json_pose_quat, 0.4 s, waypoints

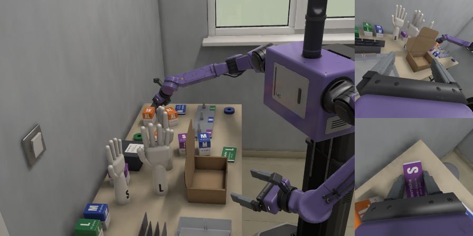R 433 -739 18, 32 -51 -80, -84 -54 0, 50. L 440 252 210, 41 -89 -19, -86 -45 23, 94. Base. Camera 875 992 896, -27 -84 -47, -94 34 -6
{"right": {"position": [0.433, -0.739, 0.018], "rotation": [0.153, 0.831, -0.457, 0.278], "gripper": 0.050}, "left": {"position": [0.440, 0.252, 0.210], "rotation": [0.404, 0.694, -0.334, 0.493], "gripper": 0.094}, "base": [0.000, 0.000, 0.000]}

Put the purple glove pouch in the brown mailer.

{"right": {"position": [0.433, -0.730, 0.032], "rotation": [0.147, 0.839, -0.447, 0.273], "gripper": 0.044}}
